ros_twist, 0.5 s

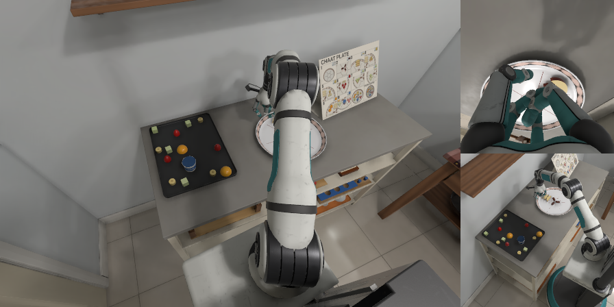R 655 -339 930, 2 -1 -100, -24 -97 1, 34, tips 0 -25 147, -20 7 92, 15 20 146, -15 20 147, 13 4 120. Base. Camera 11 153 1640, 55 -26 -79, -43 -90 0

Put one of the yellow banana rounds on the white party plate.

twist: {linear: {x: 0.121, y: 0.194, z: 0.000}, angular: {x: -0.02, y: -0.13, z: 0.30}}
gripper: {position: 0.034}
thumb: {thumb_x: 0.000, thumb_y: 0.000, thumb_z: 0.000}
index: {index_x: 0.000, index_y: 0.000, index_z: 0.000}
middle: {middle_x: 0.000, middle_y: 0.000, middle_z: 0.000}
ring: {ring_x: 0.000, ring_y: 0.000, ring_z: 0.000}
little: {little_x: 0.000, little_y: 0.000, little_z: 0.000}
cmd_vel: {linear: {x: 0.000, y: 0.000}, angular: {z: 0.000}}
